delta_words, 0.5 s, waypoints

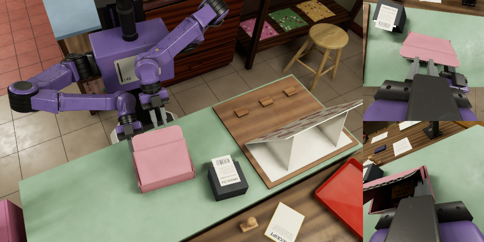R -177 920 491, 23 49 -84, -97 7 -23, 2. L -81 817 564, 19 82 -54, -95 0 -33, 24. Base. Camera 1031, 0 82 58, 100 1 0

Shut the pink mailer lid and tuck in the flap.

R right 1 tipaway 0 close 2 L left 3 down 29 away 4 tipnear 2 B500500500
